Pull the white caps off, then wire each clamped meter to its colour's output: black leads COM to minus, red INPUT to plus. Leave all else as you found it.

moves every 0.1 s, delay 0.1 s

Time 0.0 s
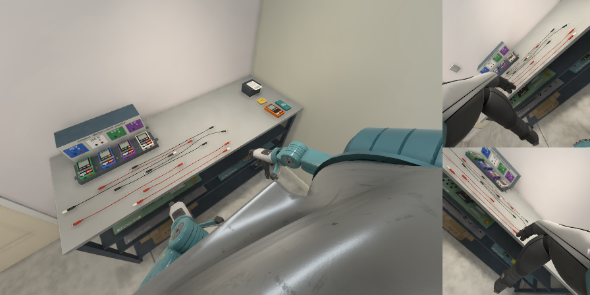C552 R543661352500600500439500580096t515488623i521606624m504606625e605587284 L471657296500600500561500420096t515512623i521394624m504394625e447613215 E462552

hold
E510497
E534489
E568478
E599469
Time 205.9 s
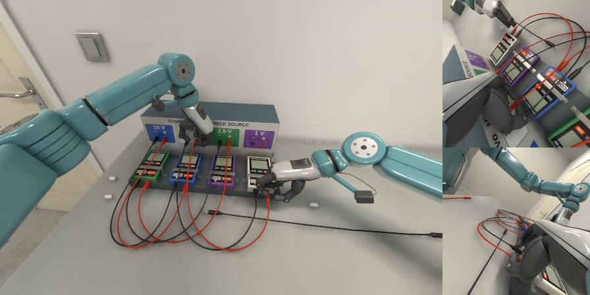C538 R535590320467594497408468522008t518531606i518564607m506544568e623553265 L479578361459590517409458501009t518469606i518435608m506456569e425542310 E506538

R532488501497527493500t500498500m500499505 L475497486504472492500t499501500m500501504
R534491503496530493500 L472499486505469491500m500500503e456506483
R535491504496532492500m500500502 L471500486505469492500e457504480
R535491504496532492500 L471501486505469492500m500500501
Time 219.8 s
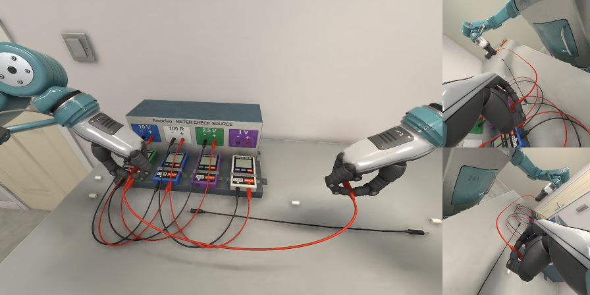C538 R560565303501600500401501512000t519536606i519556607m506545562e630537253 L458565314500600500401500512000t519464605i520445608m506455562e382547283 E506538

R481507517500498500500 L516512502499500500500
R462513534500496500500 L533524504498500500500
R453518543500495500500 L540531506
R454517543500496500500e462502548 L540529505498500500500
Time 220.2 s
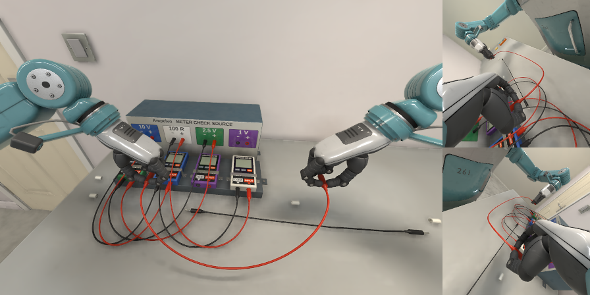C538 R548570314501600499400501507000t519536606i519556607m506545562e621538268 L469573315500600498401500512000t519464605i520445608m506455562e388551289 E506538

R455515543501496501500e459502544 L540527503
R458514546501497501500e455503540 L540527503499500500500
R464514552e451505537 L540527504
R469512554501499500500e448504532 L539524504
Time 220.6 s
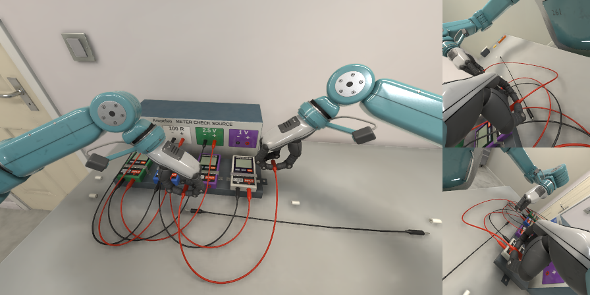C538 R531576334500600499400500502000t519536606i519556607m506545562e603540286 L486585316499600496401499512000t519464605i520445608m506455562e400557298 E506538

R475513550e449504527 L534524504
R480514543e453504520 L527522505
R489515530 L515520506
R496515517 L504517507
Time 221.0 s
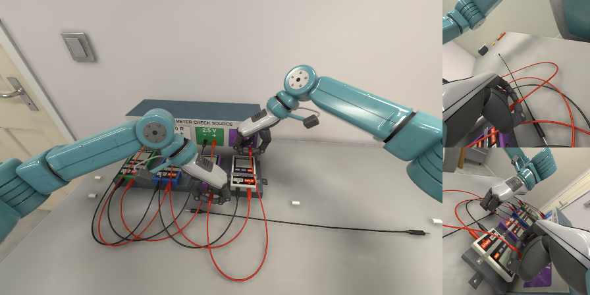C538 R522582351500600499400500501000t519536606i519556607m506545562e583542295 L498594318499600496401499512000t519464605i520445608m506455562e409562302 E506538

R500511509 L494511507
R501506506 L488505506
R501502504 L488502505
L492501503
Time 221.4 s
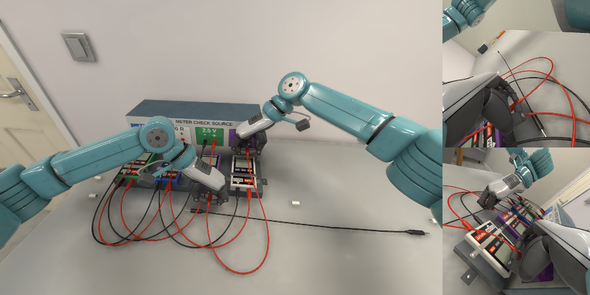C538 R523585354500600500400500502000t519536606i519556607m506545562e581543296 L494598321499600496401500512000t519464605i520445608m506455562e407563300 E506538

L496500501
hold
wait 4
L501500499
R500500499
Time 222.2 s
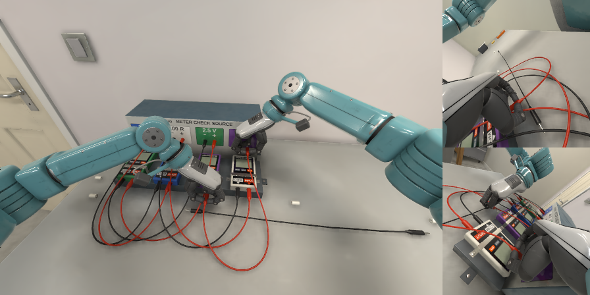C538 R523585355500600500400500502000t519536606i519556607m506545562e581543296 L493598321499600496401500512000t519464605i520445608m506455562e406563300 E506538

hold
hold
hold
R500500501500501500500 L500500502499500500500
R500499504 L499500504498501500500
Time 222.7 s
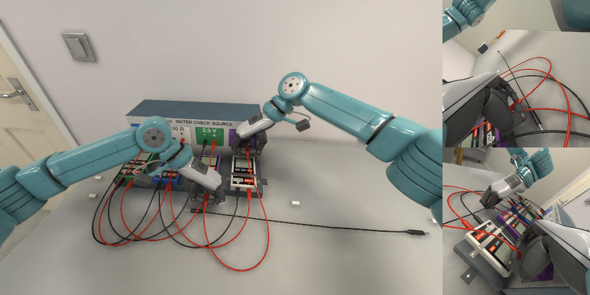C538 R523585354500600500400500502000t519536606i519556607m506545562e581543296 L493598321499600496401500512000t519464605i520445608m506455562e407563300 E506538

R500500506499501500500 L499500505
R500500505 L500500505
R501500505 L501499505
R501500505501500500500 L501499505
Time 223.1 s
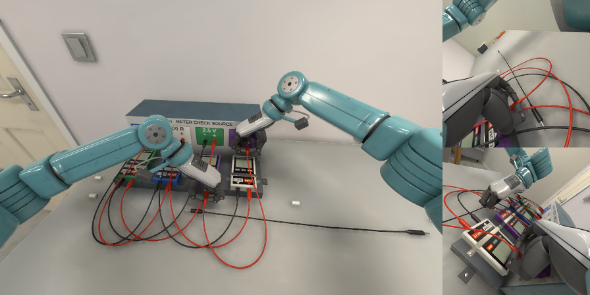C538 R523585356500600499400500503000t519536606i519556607m506545562e578543297 L493598323499600494401500513000t519464605i520445608m506455562e408563301 E506538

R500500505502500500500 L501500505t501486492i502514491
R500500505505500500500 L501501505
R501500504506500500500t499511495 L500500504
L500500504
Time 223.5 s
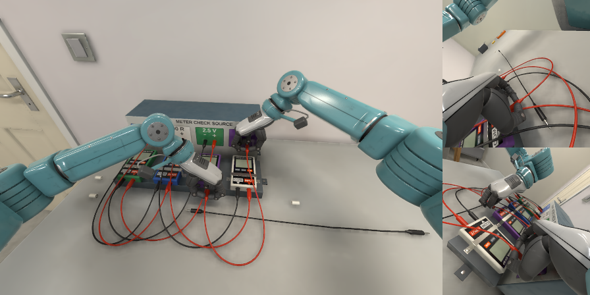C538 R523585359500600505400500503000t519536606i519556607m506545562e579543297 L494598325499600495401500513000t519464605i519445608m506455562e409563302 E506538

hold
hold
hold
hold
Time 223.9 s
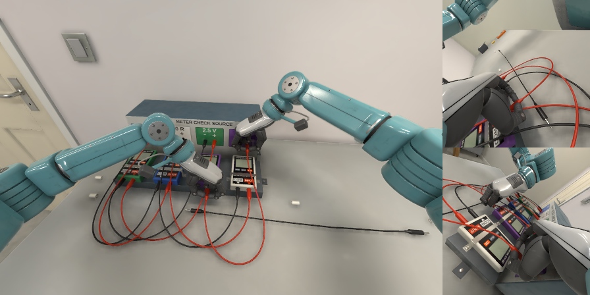C538 R523585359500600505400500503000t519536606i519556607m506545562e579543297 L494597325499600495401500513000t519464605i519445608m506455562e409563302 E506538

hold
hold
hold
hold
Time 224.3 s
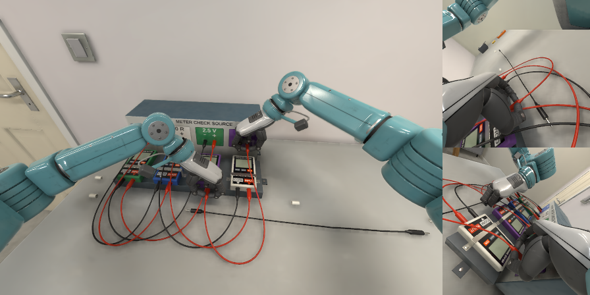C538 R523585359500600505400500503000t518536606i519556607m506545562e579543296 L494597326499600495401500513000t519464605i519445608m506455562e409563302 E506538

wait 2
R500500503502500500500 L500500503
R501499506503501500500 L500500506
R502500508503501500500 L500500508
R502500509504501499500 L500501510
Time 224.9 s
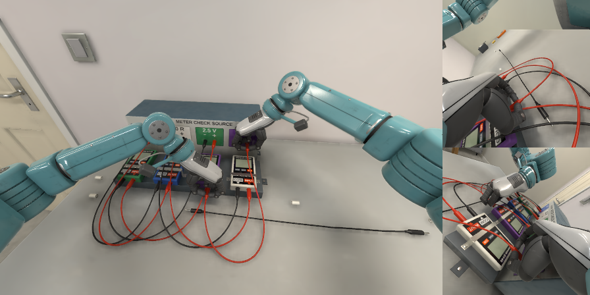C538 R523584360500600508400500504000t519536606i519556607m506545562e579543297 L494597327499600494401500513000t519464605i519445608m506455562e410563302 E506538

R502501511504501499500 L500501511
R503501512504501500500 L499501512500500500500
R504501511 L499501512
hold
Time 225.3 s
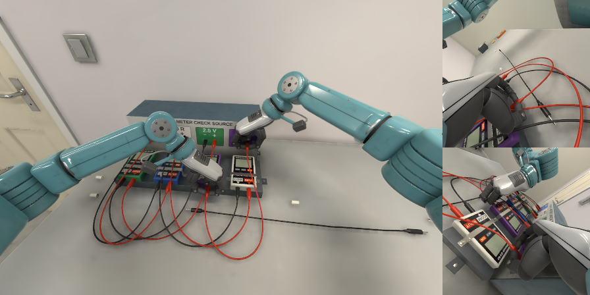C538 R523585363501599513400500504000t520536606i519556607m506545562e580543297 L494598329499600494401500514000t520464605i519445608m506455562e411563303 E506538

hold
R502501505 L499501506
R502501503 L498501504
R502501501 L498501502
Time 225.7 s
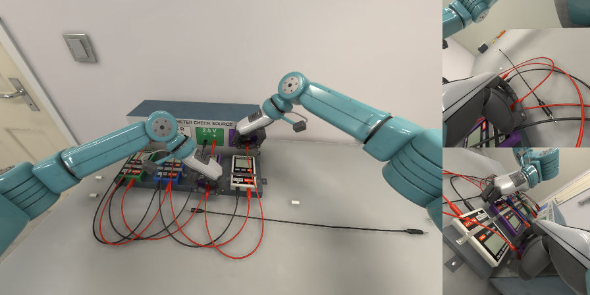C538 R523584363501599513400500504000t520536606i519556607m506545562e580543297 L494598329499600495401500514000t520464605i519444608m506455562e410563303 E506538

R502501499t498509496i502489493 L498501500t500486493
Rt499503499i500496498 Lt500491495i502509494m500500503e497497500
R501501501t501499500i501500500 Lt499500500i500500498m500502507
R501501502t501498500i501501500 L499501502t499505501i499493500m500502508
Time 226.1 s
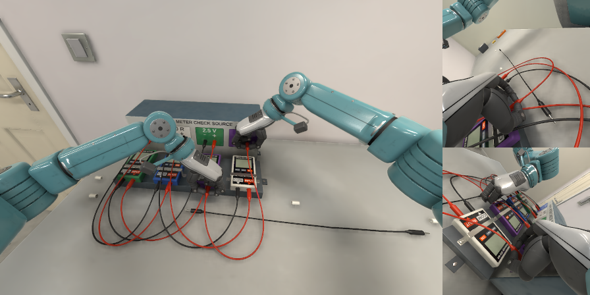C538 R523584361501599514400500504000t519536606i519556608m506545562e582543296 L493597328499600495401500514000t519464605i520444608m506456564e409562302 E506538

Rt501497501i501502500 Lt498506502i497492500m500501508
R501501501t500497500i500502500 Lt498507502i498493501m500499506
R501499499500501500500t499495500i499506500m500499502 L500498499t499505501
R502489492500502500500t498497500i499506500m500499506e512491496 L497488494500498500500t500504500i499500500
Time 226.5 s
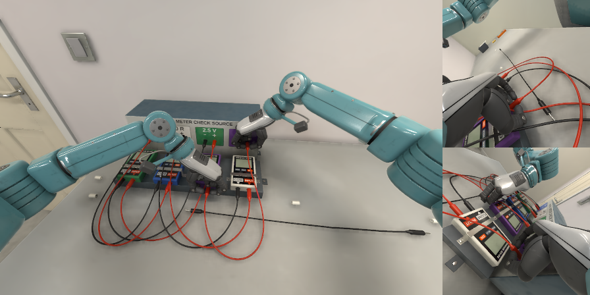C538 R524584362501599513400500505005t520532607i519559608m506545562e582543296 L493597328499600495401500513008t517470607i518436608m506457573e409562302 E506538

R505479484500505500500t498500500i499504500m500498507 L494478489500496500500t500503500i500500499
R514479479499512500500t498499500i499503500m500499507 L486476491501489500500t500500499
R525487478499519501500i499501500m500500506 L478482497501482501500t500499500
R535494479499526501500 L471487505501475502500
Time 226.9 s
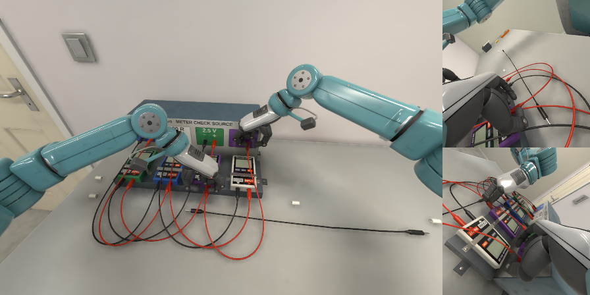C538 R528578355503599513402500518008t518530607i518564608m506543570e596539290 L489590325500600496400500502011t517472606i518435607m506456574e402558299 E506538

R540498478499530501500m500501503e550488467 L467490509502470502500i500500501
R542500477499532501500 L464491511503468502500t500499500
R542500477499533501500 L464491511503468502500
R543501478499533501500m500500501 L464492512502468502500
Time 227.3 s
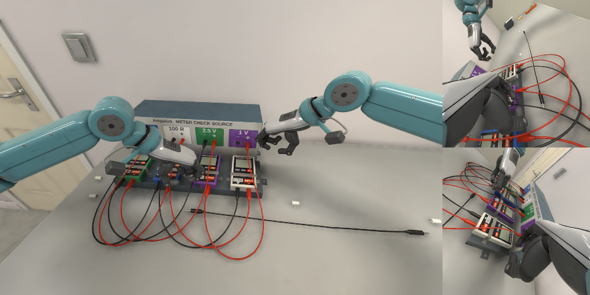C538 R545577346506599511418499558010t518529606i518565608m506544574e615534276 L475585329498600499409498460011t517471607i518435608m506456574e389554290 E506538

R543501479499533501500 L464492512502468502500
R543501478498533501500 L464491511502468502500
R542500478498533501500 L465491511503468502500
R543500479499533501500 L465491512503468502500
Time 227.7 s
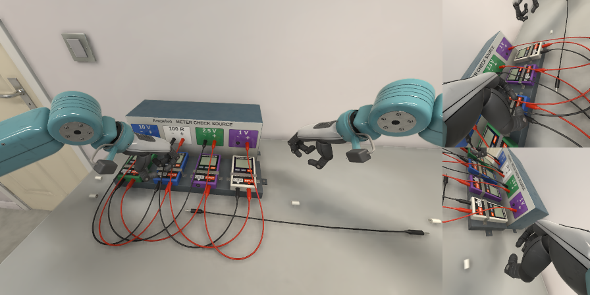C538 R566577335509599505460499592010t518529606i518565608m506544574e625534262 L458581335496600501441498419010t517471607i518435608m506456574e382550283 E506538

R543500479499533501500 L465491512502469503500
R543501479499533501500e513500474 L464491512502469503500
R541501480499531500500e510498478 L467492511502470502500e497493497
R526500487499520500500 L479495506502481501500
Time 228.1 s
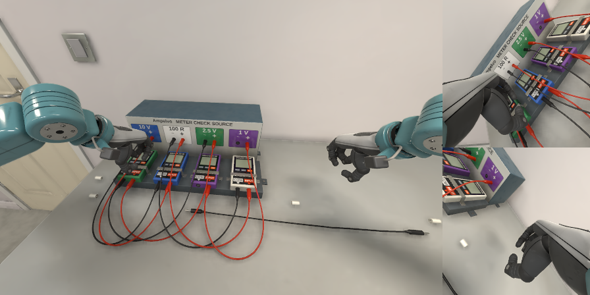C538 R581577326509600501501499600010t518529606i518565608m506544574e631534250 L444578339492600501478500403010t517471607i518435608m506456574e380547280 E506538

L492499502501493501500
hold
hold
hold
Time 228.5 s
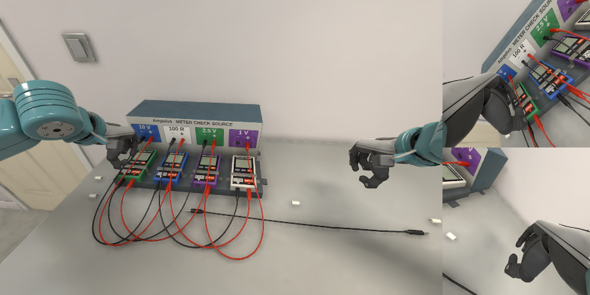C538 R586577324508600499513500599010t518529606i518565608m506544574e632534249 L441577340492600502489501401010t517471607i518435608m506456574e380547280 E506538

hold
B499497500
B496490500
B493479500
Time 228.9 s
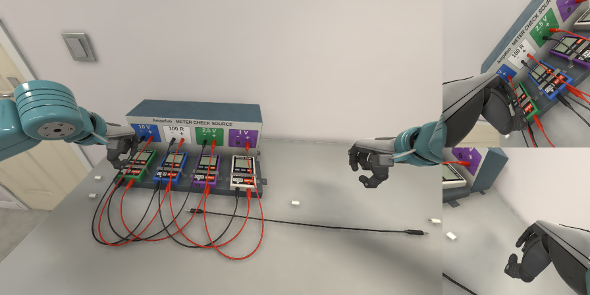C538 R586577324509600499513500599010t518529606i518565608m506544574e632534249 L441578340492600501489500401010t517471607i518435608m506456574e381547280 E506538

L502498499 B490468500
B487459500
B484451500
B482445500
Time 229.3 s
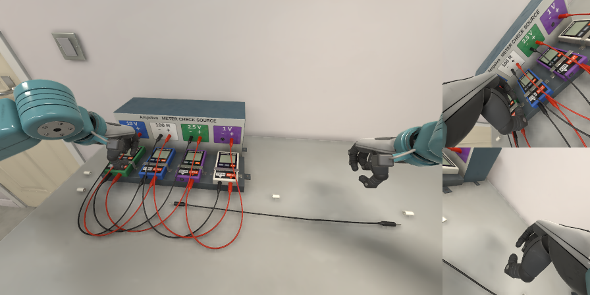C538 R586577324509600499513500599010t518529606i518565608m506544574e632534249 L441577340492600501489501401010t517471607i518435608m506456574e380547280 E506538

B480441500
L501500500 B480439500
B480439500
B481440500
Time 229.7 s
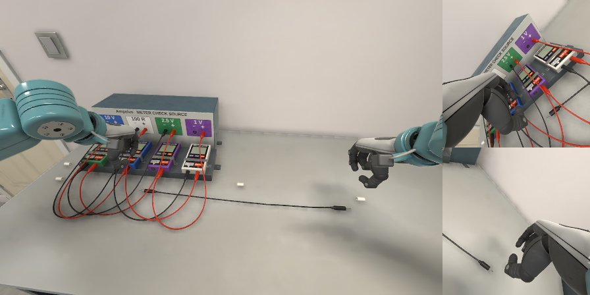C538 R586577324509600499513500599010t518529606i518565608m506544574e631534249 L441577340491600502489501401010t517471607i518435608m506456574e380547280 E506538

B482444500
B484450500
B486457500
B488465500
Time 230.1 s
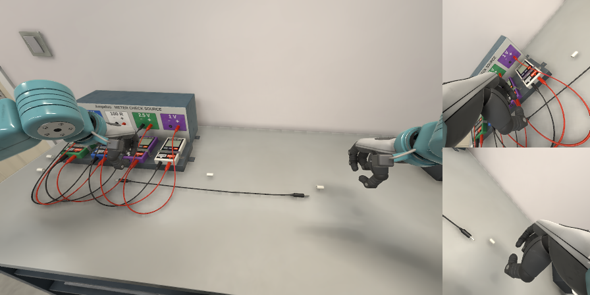C538 R586577324508600499513500599010t518529606i518565608m506544574e631534249 L441577340491600502489501401010t517471607i518435608m506456574e380547280 E506538

B492475500
B496486500
hold
hold
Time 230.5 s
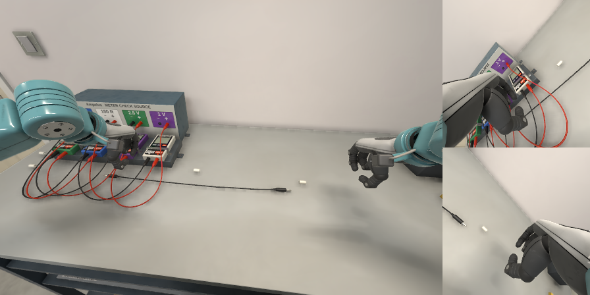C538 R586577324508600499513500599010t518529606i518565608m506544574e631534249 L441577340491600502489501401010t517471607i518435608m506456574e380547280 E506538

hold
hold
hold
hold
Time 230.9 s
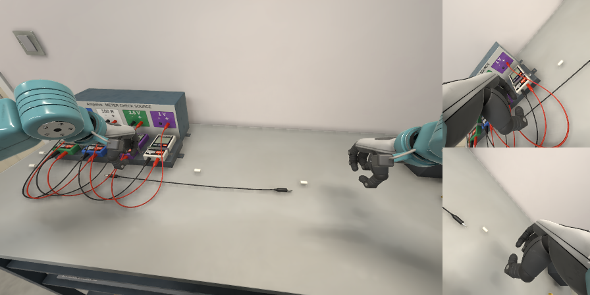C538 R586577324509600499513500599010t518529606i518565608m506544574e631534249 L441577340491600502489501401010t517471607i518435608m506456574e380547280 E506538

R479514507500499500500
R458528515500498500500
R447535519500497500500
R448533518500497500500e471507546
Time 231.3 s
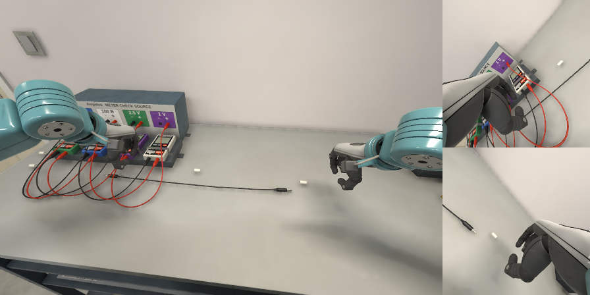C538 R572587329509600499510500599010t518529606i518565608m506544574e625536262 L441577340491600501489501401010t517471607i518435608m506456574e380547280 E506538

R454530515500497500500e469507541
R461525513500497500500
R472518509
R483511505501499500500
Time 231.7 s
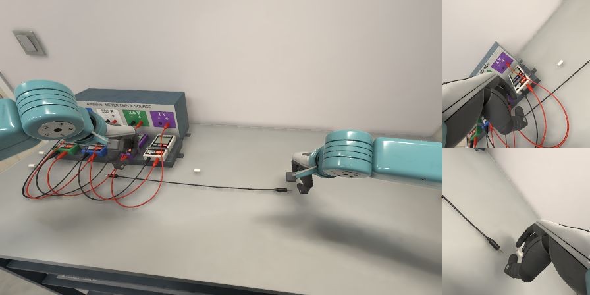C538 R555597335509600499507501600010t518529606i518565608m506544574e614539277 L441577340491600501489501401010t517471607i518435608m506456574e380547280 E506538

R492505502
hold
hold
hold
R492509501500501501500
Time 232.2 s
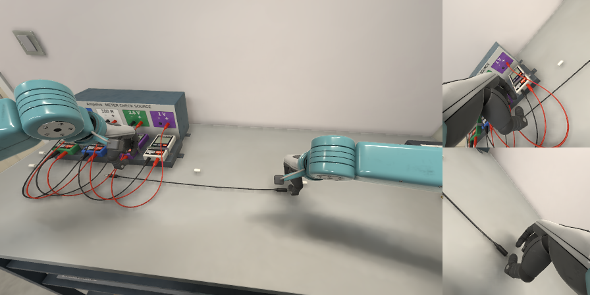C538 R553599336509600499506500600010t518529606i518565608m506544574e613540278 L441577340491600502489501401010t517471607i518435608m506456574e380547280 E506538

R485518502500503501500
R486520501
R492514501500502500500t500503500i500497500
R497508500t500505500i501495500
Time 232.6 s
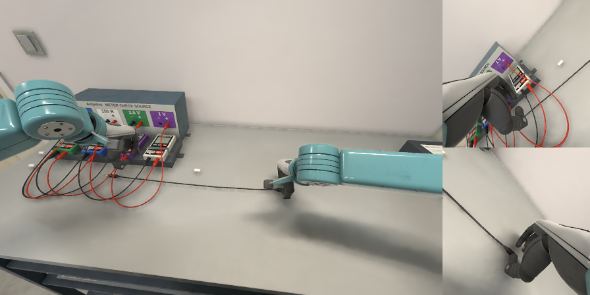C538 R549605336508600499509500600010t518529606i518565608m506544574e608544282 L441577340491600501489501401010t517471607i518435608m506456574e380547280 E506538

R499504500
R500502500i501495500
R500501500i500496500
R500501500t500501500i500495500
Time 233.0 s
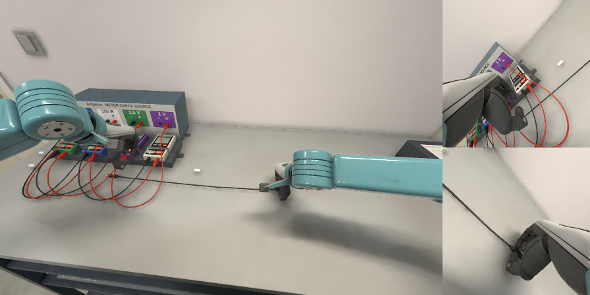C538 R548606336508600499510500600002t518534607i519559608m506544574e608545282 L441577340491600502489501401010t517471607i518435608m506456574e380547280 E506538

Rt500497500i500499500
R500502500t501503497i501496497m500500499
Rt501510494i502491494m500500497
Rt501514492i502488492
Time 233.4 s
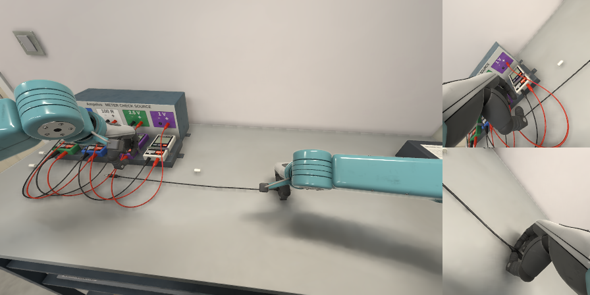C538 R548607337508600499510500600001t518534606i519556607m506544574e608545282 L441577340491600502489501401010t517471607i518435608m506456574e380547280 E506538

Rt501512494i502489494m500500497
Rt501512494i501487493m500500497
Rt502512495m500500497
Rm500500497
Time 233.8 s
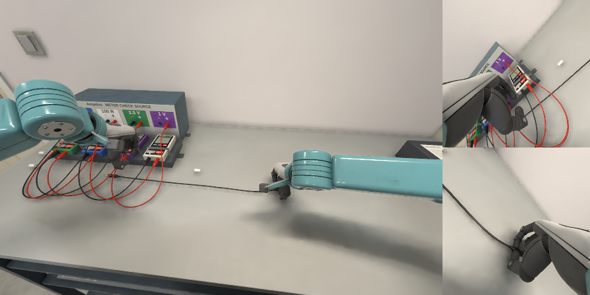C538 R548607336508600499510500600000t517536604i522556607m506544570e608545283 L441577340491600502489501401010t517471607i518435608m506456574e380547280 E506538

Rm500500497
hold
Ri500487492m500500497
hold
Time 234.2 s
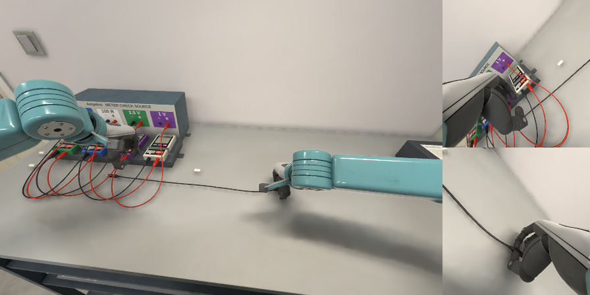C538 R548607336508600499510500600000t517536605i521556607m506544567e608545283 L441577340491600502489501401010t517471607i518435608m506456574e380547280 E506538

hold
R505495498t503512494m500501498 L502501501
R511486496e509489493 L504502501
R521481494e518486485 L509505502500501500500
